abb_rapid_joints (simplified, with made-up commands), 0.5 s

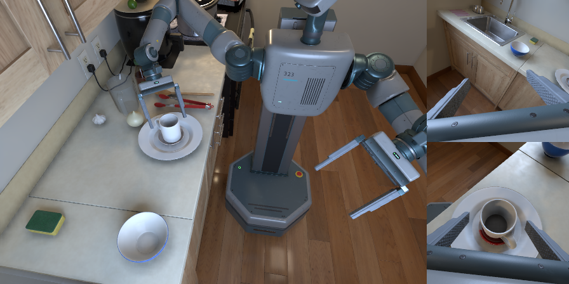R joints 69 139 -80 136 -53 48 -50, 247 -503 96, 50 34 -80, 56 -83 0, 128. L joints 62 33 -29 128 -105 82 41, 574 49 243, 43 -75 -50, -68 -63 36, 128. Torso joints 666. Camera 940 -196 819, -64 -11 -76, -15 99 -2
T_ROB_R: MoveAbsJ [68.8,139.1,-79.8,136.5,-53.2,48.1,-50.1], v10, fine, tool0;
T_ROB_R: g_MoveTo 127.6;
T_ROB_L: MoveAbsJ [62.0,33.0,-29.3,127.6,-104.5,81.7,40.8], v10, fine, tool0;
T_ROB_L: g_MoveTo 128.0;
Set_torso [666.0];

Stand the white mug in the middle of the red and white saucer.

T_ROB_R: MoveAbsJ [77.3,143.2,-72.9,123.3,-36.2,71.9,-66.9], v200, fine, tool0;
T_ROB_L: MoveAbsJ [62.0,33.0,-29.4,127.5,-104.6,81.7,40.7], v10, fine, tool0;
